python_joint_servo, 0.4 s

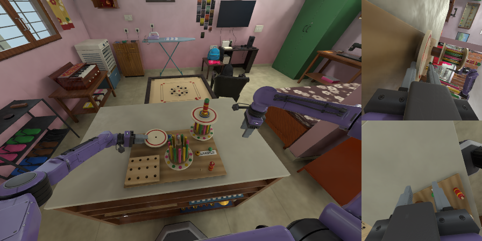R joints 148 61 23 101 -41 -88 157, 487 -399 183, 0 0 -100, -94 34 0, 48. L joints 71 40 80 59 9 -66 -1, 613 141 51, 13 -93 -34, 5 -34 94, 28. Torso joints 781. Base. Camera 131 -12 660, 71 -10 -70, -14 -99 0
right.servo_j([2.582, 1.062, 0.409, 1.759, -0.721, -1.545, 2.745])
right.gripper.move(0.048)
left.servo_j([1.235, 0.700, 1.401, 1.024, 0.160, -1.160, -0.019])
left.gripper.move(0.028)
torso.move(0.781)
base.move(0.000, 0.000, 0.000)

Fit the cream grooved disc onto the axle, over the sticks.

right.servo_j([2.583, 1.062, 0.408, 1.760, -0.722, -1.545, 2.746])
left.servo_j([1.176, 0.688, 1.463, 0.973, 0.257, -1.244, -0.061])
